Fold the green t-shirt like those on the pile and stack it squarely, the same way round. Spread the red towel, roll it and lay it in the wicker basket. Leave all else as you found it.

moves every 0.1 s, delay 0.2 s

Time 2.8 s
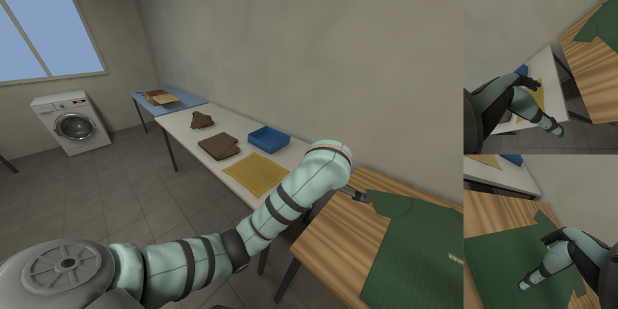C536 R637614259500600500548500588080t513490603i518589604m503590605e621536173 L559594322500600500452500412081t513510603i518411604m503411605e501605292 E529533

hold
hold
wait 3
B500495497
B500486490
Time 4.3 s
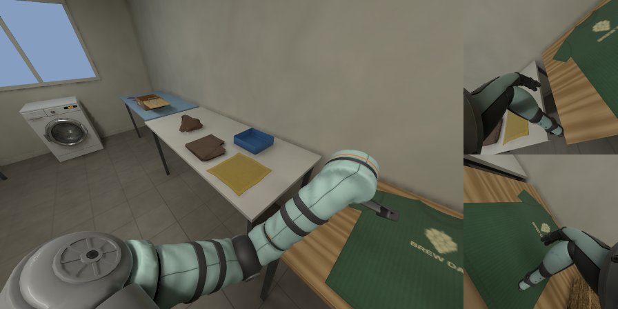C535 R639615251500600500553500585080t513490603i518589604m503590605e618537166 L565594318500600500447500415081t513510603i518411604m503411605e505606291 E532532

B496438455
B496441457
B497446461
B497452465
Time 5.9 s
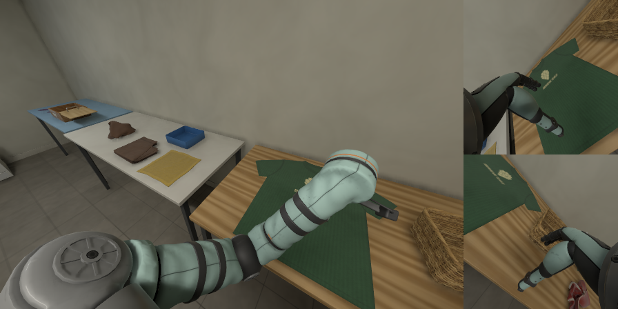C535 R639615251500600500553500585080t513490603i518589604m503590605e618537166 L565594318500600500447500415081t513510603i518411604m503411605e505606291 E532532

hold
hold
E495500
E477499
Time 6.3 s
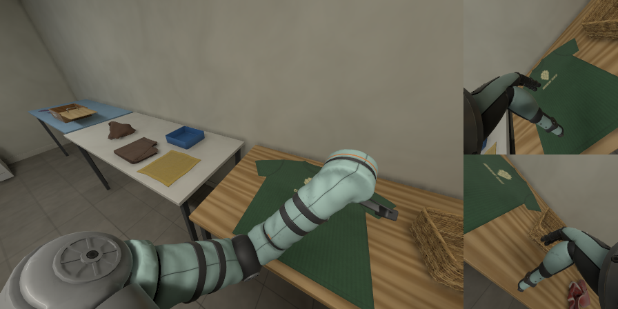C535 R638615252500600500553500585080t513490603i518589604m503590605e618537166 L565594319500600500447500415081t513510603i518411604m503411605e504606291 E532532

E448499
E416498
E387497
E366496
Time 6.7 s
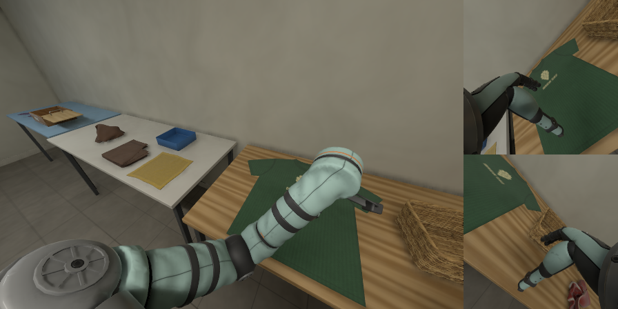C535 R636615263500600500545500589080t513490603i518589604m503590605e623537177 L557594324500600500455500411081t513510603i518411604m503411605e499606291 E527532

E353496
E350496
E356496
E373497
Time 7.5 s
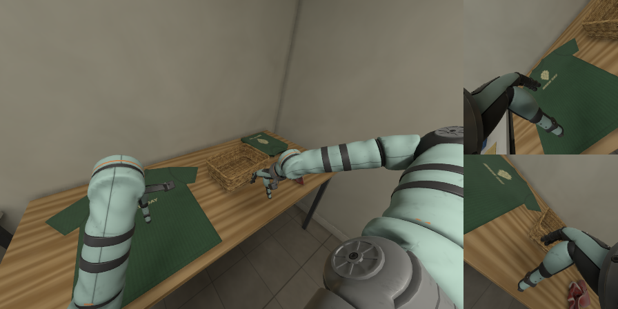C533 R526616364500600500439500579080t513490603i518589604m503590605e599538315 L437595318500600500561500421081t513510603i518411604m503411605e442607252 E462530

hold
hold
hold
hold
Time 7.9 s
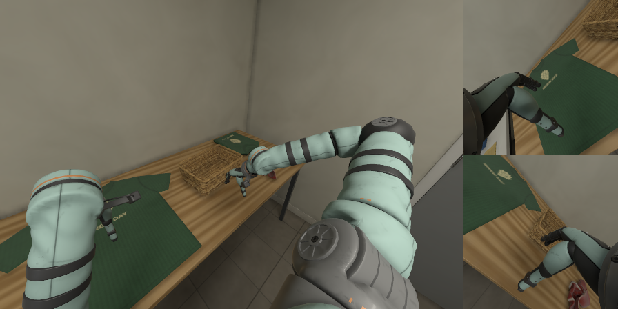C532 R508616366500600500429500571080t513490603i518589604m503590605e586538327 L426595309500600500571500429081t513510603i518411604m503411605e439607244 E455530

hold
E507503
E529512
E561525
E593538
E616546
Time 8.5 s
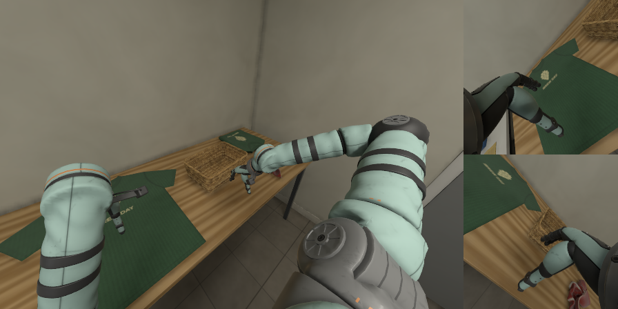C534 R517615365500600500434500575080t513490603i518589604m503590605e593537321 L432594314500600500566500425081t513510603i518411604m503411605e440606249 E459532

E623549
E612545
E585534
hold
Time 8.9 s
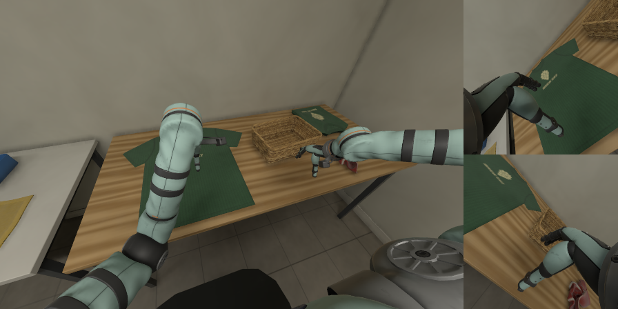C546 R580610343500600500477500597080t513490603i518589604m503590605e626533268 L481590338500600500523500403081t513510603i518411604m503411605e457601276 E487543

hold
hold
hold
hold
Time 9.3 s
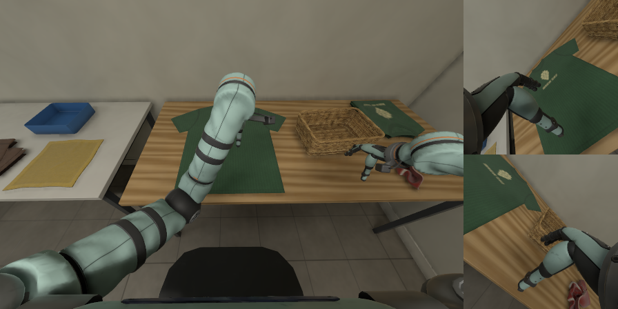C551 R604608323500600500499500600080t513490603i518589604m503590605e632531240 L506588341500600500501500400081t513510603i518411604m503411605e469600285 E500548

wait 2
R496500499500499500500t500504501i500497501m500496500 L495501498500501500500t500497501i500503501m500504500
R492502500500497500500t500509501i500491501m500491500 L491505497500503500500t500491501i500509501m500509500e485505503
R485506502500495500500t500511501i500489501m500488500 L484512496500505500500t500488501i500511501m500512500e467509507
R478509503500493500500t500513500i500488500m500488500 L476518496500507500500t500488500i500512500m500512500e451510509
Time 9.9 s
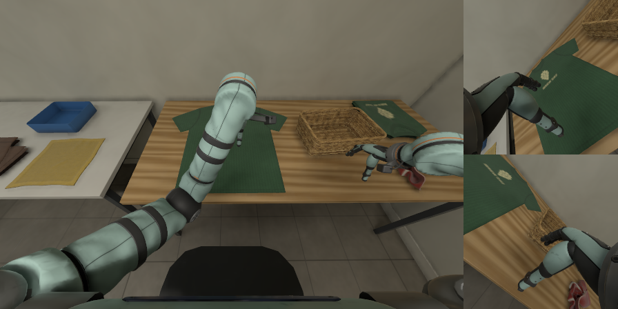C551 R604609323500600500499500600080t513491604i518588604m503589605e632531240 L506588341500600500499500400081t513510603i518412604m503411605e469600285 E500548

R473512504500491500500t500508500i500493500m500493500 L470522496500509499500t500490500i500510500m500510500e435507509
R470514505501489500500t500509500i500495500 L466526494500510499500t500492500i500505500m500503500e427503506
R469515505500488500500t500502500i500499500m500498500 L465527493499511500500t500498500i500501500m500501500e435505495
R470514504500488500500t500506500i500498500m500498500 L465527493499512500500t500495500i500502500m500502500
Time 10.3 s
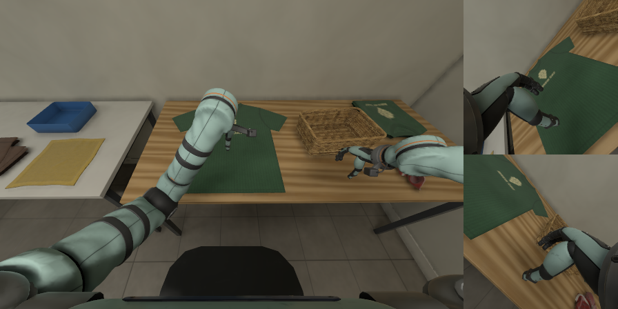C551 R595613325499600500489500599057t513505605i518574606m503575605e633537245 L497596339500600501489501401057t513496605i518427606m504426605e448604289 E500548

R470514504501488500500t501518498i500489499m500493499 L466526493500512500500t501484498i500510499m500507499
R470515504500488500500t500501500i500499500m500499500 L466527493500512500500t500498500i500501500m500501500
R470515505500487500500t500494500i500501500m500499500 L466527494499512500500t500505500m500500501
R470515505501487500500 L466527495499513499500m500498500
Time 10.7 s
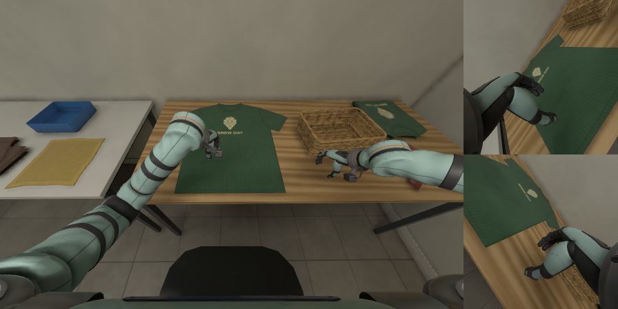C551 R583621327500600500470500596044t513514604i518569605m504572605e634548252 L482609336499600501472500404044t513487604i518432605m504429605e424608282 E500548

R470515505501486500500t500495500 L467528494500514499500
R470515505500485500500 L467528494500514500500e474505469
R472515504500485500500 L469526494500514500500
R475515503500485500500 L472525495500515500500
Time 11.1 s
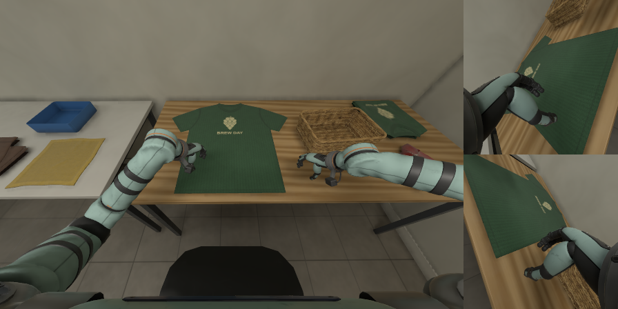C551 R570628330500600500451500587049t513509605i518570605m504571605e631558261 L468622334500600500453500412049t513491605i518430606m504429605e408611269 E500548

R479514503501485500500 L476523496500515501500
R482513503501485500500 L480521496500515501500
R486512502500485500500 L484519497500515500500
R490513500500486500500 L487518497500514500500
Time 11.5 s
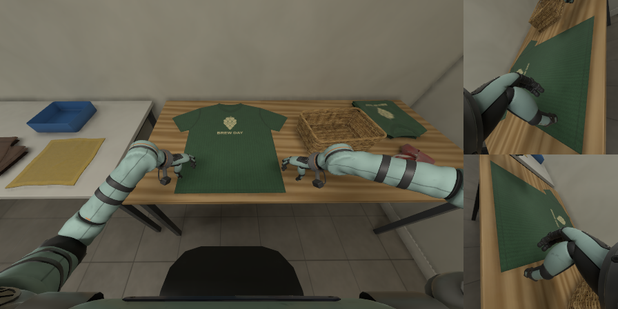C551 R558636332500600500432500574049t513508605i518570605m504571605e626566269 L456633332500600500435500424050t513492604i518430606m504429605e399611258 E500548

R492519500500489500500 L490522498500511500500e502504494
R493525499500493500500 L493529498500507500500
R494528499 L495531499
R495527499 L496528499
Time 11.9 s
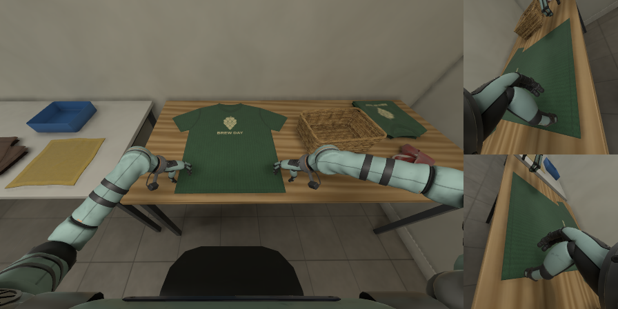C551 R553643333500600500419500558049t513508605i518570605m504571605e622570275 L450643331500600500421500439050t513492604i518430606m504429605e397611255 E500548

R497521498 L497519499
R499512499 L498509499
R500505499 L499503499
hold
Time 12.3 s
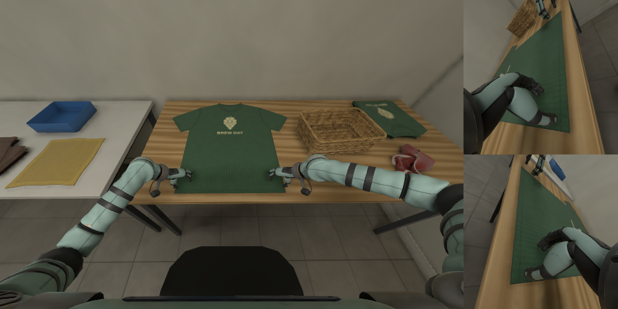C551 R551655332500600500417500556049t513508605i518570605m504571605e618578276 L448655331500600500419500441050t513492604i518430606m504429605e400614252 E500548

L500498499
hold
hold
R499498499
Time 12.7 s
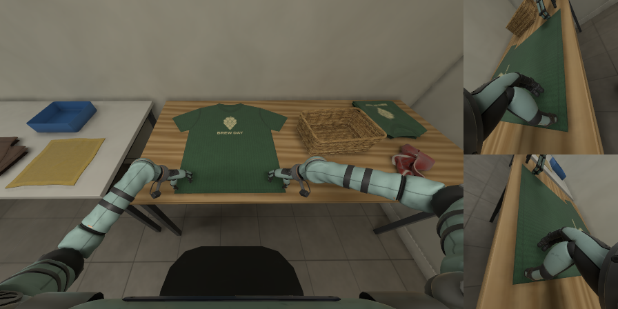C551 R551657332500600500417500556049t513508605i518570605m504571605e618579276 L447657331500600500419500441050t513492604i518430606m504429605e400614252 E500548

L500498499
L500497499
hold
hold
hold
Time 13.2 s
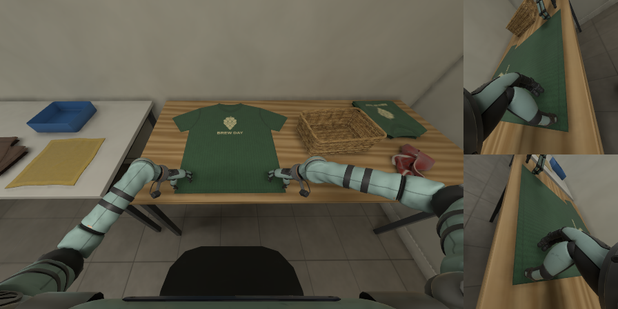C551 R551656332500600500417500556049t513508605i518570605m504571605e618579276 L448656331500600500419500441050t513492604i518430606m504429605e400614252 E500548

R500500499 L500499499
R500501499 L500501499
R500502499 L500503499
R500503499 L500503499
R500503499 L500503499
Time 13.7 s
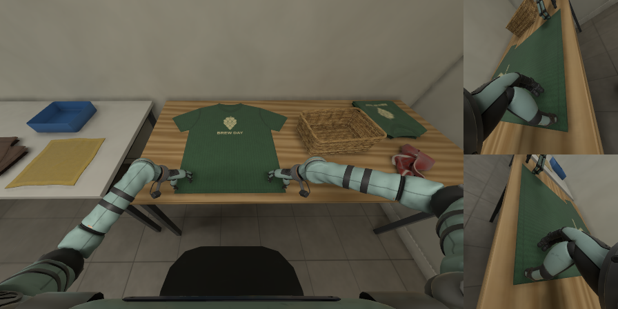C551 R551657332500600500417500556049t513508605i518570605m504571605e618579276 L448657331500600500419500441050t513492604i518430606m504429605e400614252 E500548

R500503499 L500503499
R500503499 L500503499
R500502500 L500503499
R500502500 L500503499
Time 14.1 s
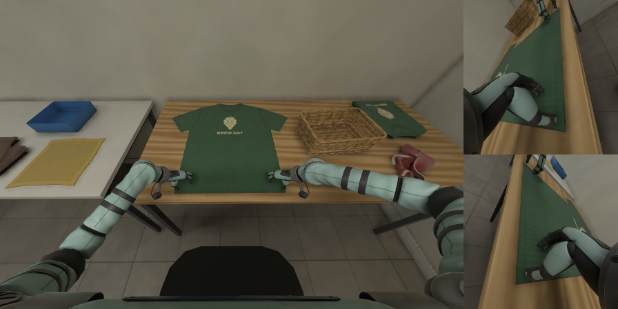C551 R551659332500600500417500556049t513508605i518570605m504571605e617580276 L448659331500600500419500441050t513492604i518430606m504429605e401615252 E500548

R500503499 L500503499
R499503499 L500503499
R499502499 L500503499
R500502499 L499503499
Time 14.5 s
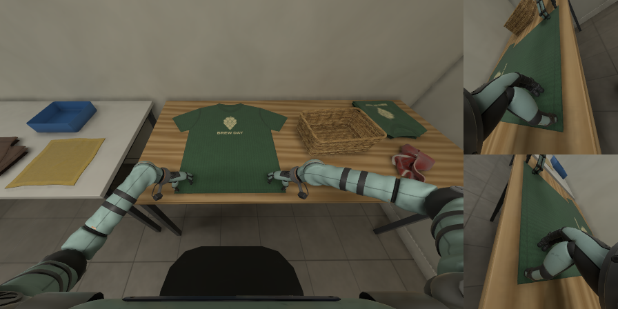C551 R551661333500600500417500556049t513508605i518570605m503571605e617581276 L448661331500600500419500441050t513492604i518430606m504429605e402615251 E500548

R500499499i500501500 L500498499m500500501
Lt499500500
hold
hold
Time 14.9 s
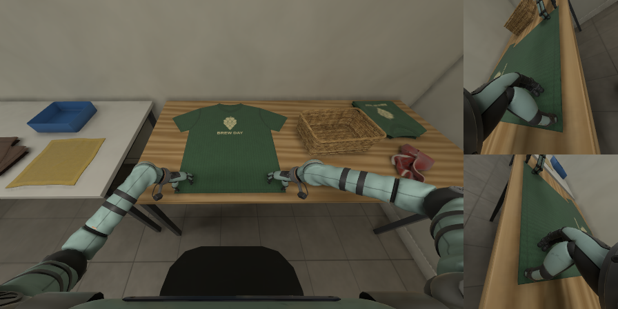C551 R551661333500600500417500556050t513508605i518570605m503571605e616582277 L448661331500600500419500441050t513492604i518429606m504429605e402615252 E500548

hold
hold
Rt499500500m500500501 L499500499
R500500499i500501500
hold
R500501499 L500500499
Rm500501500 L500501499t501500500m500501499
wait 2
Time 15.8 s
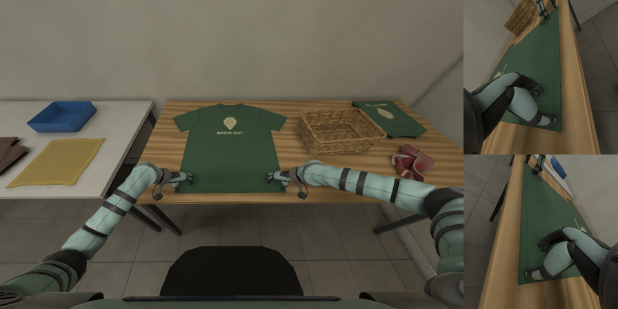C551 R551661333500600500417499556050t512508605i518571605m504570605e616582276 L448661331500600500419500441050t512492604i518429606m503429605e402615252 E500548

Li500500499
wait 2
Rt500502500i500499500m500499501 Lt500498500i500503500m500501501
R499501499t500505500i500495500m500495500 L500500500t500495500i500506501m500505501
L501500500
R498501500t500505500i500495500m500495500 L502501500t500495500i500505500m500505500
Rt500504500i500495500m500495500 L501501501t500496500i500505500m500505500
R499502500t500504500i500495500m500495500 L501501501t500496500i500505500m500505500
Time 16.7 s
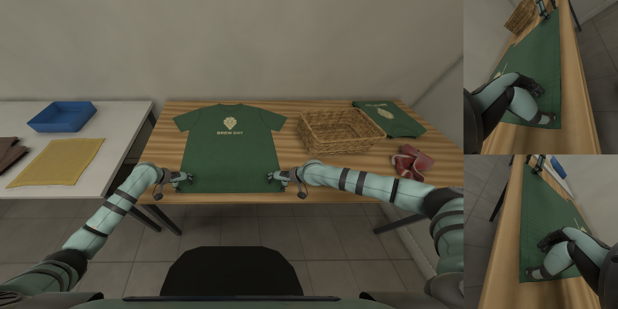C551 R551661333500600500417500556044t512511605i518567605m503567605e616582276 L448661332500600500419500441043t513489604i518434606m503433605e402615252 E500548

R498501500t500504500i500495500m500495500 L501501500t500496500i500505500m500505500
R498501500t500504500i500495500m500495500 L501501500t500496500i500505500m500505500
Rt501505500i500495500m500495500 L501501500t500496500i500506500m500505500
R499502500i500495500m500495500 L501502500t500496500i500506500m500505500
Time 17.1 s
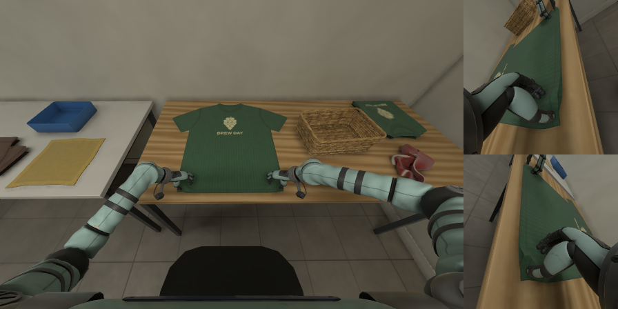C551 R550661334500600500417500556036t512514605i517562605m503562605e616582277 L449661332500600500419500441035t513485605i518438605m503437605e402615253 E500548

R499501500t500505500i500494500m500495500 L501502500t500495500i500506500m500505500
R499501500t500505500i500494500m500495500 L501501500t500495500i500506500m500505500
R498502500t500505500i500494500m500495500 L501501500t500495500i500507500m500505500
R498502500t500505500i500493500m500495500 L501502501t500495500i500507500m500505500
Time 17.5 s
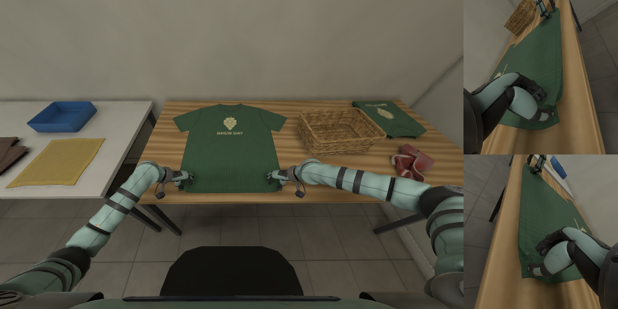C551 R549661334500600500417500556027t512517605i517557606m503558605e615582278 L449661333500600500419500441026t512482605i518443606m503442605e403615253 E500548

R499501500t500506500i500493500m500495500 L501502500t500495500i500508499m500505500
R499502500t500506500i500493500m500494500 L501501500t500495500i500508499m500506500
R499502500t500506500i500492499m500494500 L501501500t500494500i500508499m500506500
R499502500t500506500i500491499m500494500 L501501500t500494500i500507500m500506500
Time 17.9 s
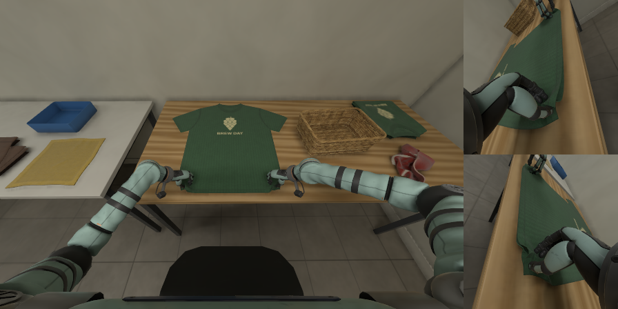C551 R548661335500600500417500556016t512523605i518552606m503552606e614583278 L450661333500600500419500441015t513477605i518450606m503448606e403615254 E500548

R499502500t500506500i500492499m500494500 L501501500t500494500i500507499m500506500
Rt501507499i500492498m500494499 L501501501t500493499i500507498m500506499
R499502500t501508499i500493498m500494499 L501501501t500493499i500506498m500506499
Rt501505499m500494499 L502501501m500506499
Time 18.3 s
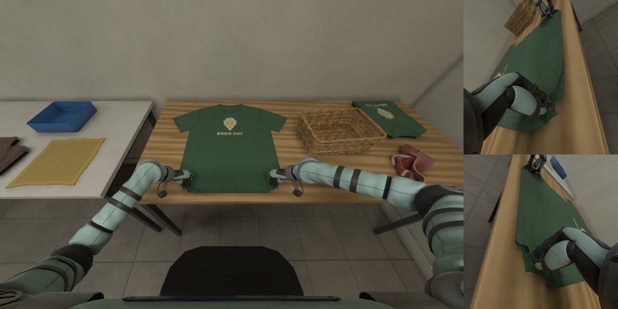C551 R547661335500600500417500556005t512528605i518544606m503546606e614583279 L451661334500600500419500441004t512472605i518457606m503454606e404615255 E500548

R499501500t501503499i500498499m500495500 Lt500497499i499501500m500505500
Rt502515495i498491496m501496498 Lt502485495i498508497m500504498
Rt504529488i497483492m501493495 L500501500t503472488i497517492m501507495
R500502499t506540478i497476486m501489492 Lt506462479i497524486m501511492
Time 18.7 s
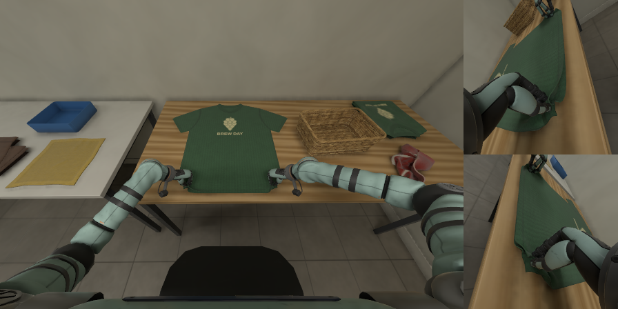C551 R547661336500600500417500556001t512527605i518541605m503541606e613583279 L452661334500600500419500441000t512471605i518458606m503459606e404616255 E500548

hold
hold
hold
hold
R500498499 L500498500
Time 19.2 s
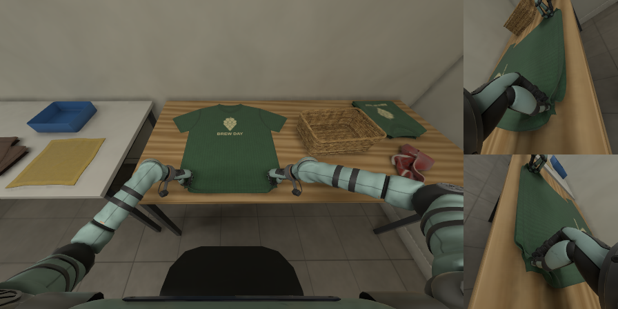C551 R547661336500600500417500556000t512529605i518540605m504542605e613583279 L452661335500600500419500441000t512469605i518458605m504459605e404616256 E500548

R500495500 L500494500
R500489501 L500488501
R500482502 L500482501
R500477503 L500477500501499500500
R500474503500501500500 L501474501
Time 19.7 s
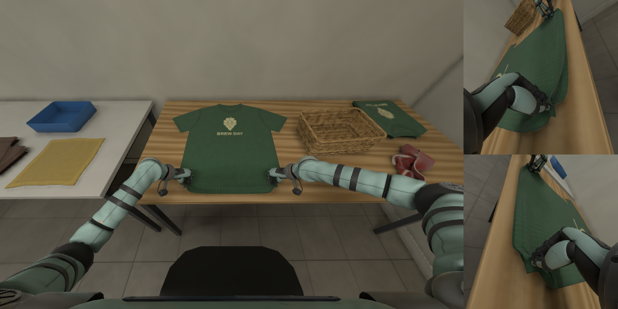C551 R547659335500600500417500556000t512529605i518541605m504542605e614582279 L452659334500600500419500441000t512469605i518458605m505459605e404615255 E500548

R500474503 L501474502
R499474503500501500500 L501474502500499500500
R500474504 L501474502
R500475504 L501475502e497493509
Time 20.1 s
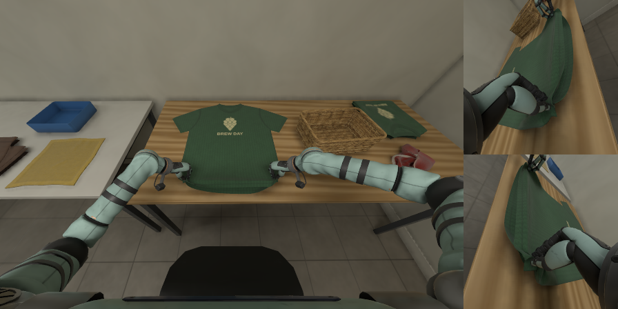C551 R547649338500600500418500557000t512529605i518541605m504542605e616576280 L452648336500600501420500440000t512469605i518458605m505459605e401612258 E500548

R500477503500501500500 L500477501e498494508
R499480502 L500480501500499500500
R500485501 L501485501
R500490500 L500491500
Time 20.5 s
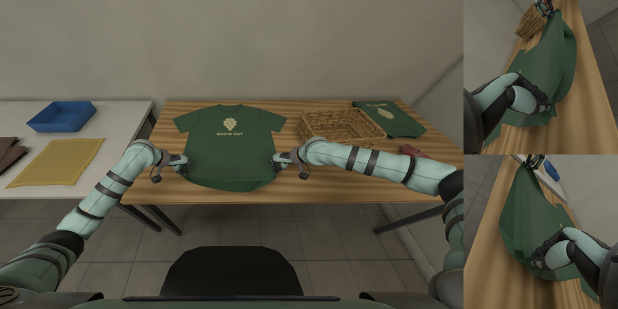C551 R547638339500600500419500558000t512529605i518541605m504542605e618570280 L452638337500600500420500440000t512469605i518458605m505459605e398609261 E500548

hold
hold
L500498499
hold
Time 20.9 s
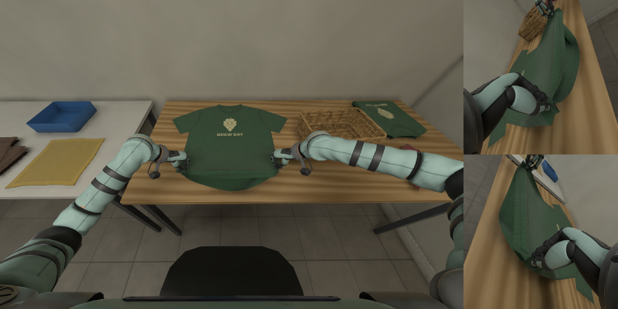C551 R547634340500600500419500558000t512529605i518541605m504542605e618568281 L452634337500600500421500439000t512469605i518458605m505459605e398607263 E500548

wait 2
R500498499
R500497498
Rt506538479
hold
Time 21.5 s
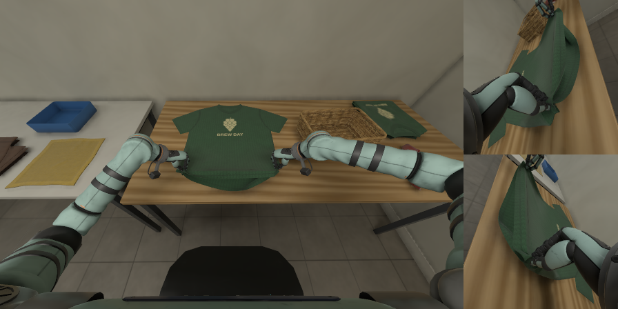C551 R547634340500600500419500558000t512529605i518541605m504542605e618568281 L453634337500600500421500439000t512469605i518458605m505459605e397607263 E500548

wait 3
R500495500501501500500 L501495499
R502490501 L502490498501498499500
R505482502502501500500 L503482498502497499500
R507474504503502501500 L505475498503496500500
